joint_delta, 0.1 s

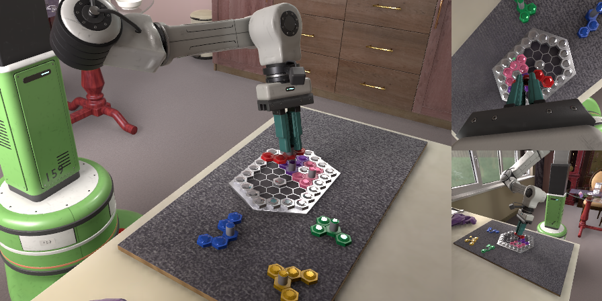R joints 61 55 -120 119 24 -92 -74, 768 -12 80, 31 -22 -92, -58 -82 0, 13. Torso joints 581. Base. Camera 1069 -722 524, -46 72 -52, 84 54 0

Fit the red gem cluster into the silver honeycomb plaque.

R504482532476511464550487
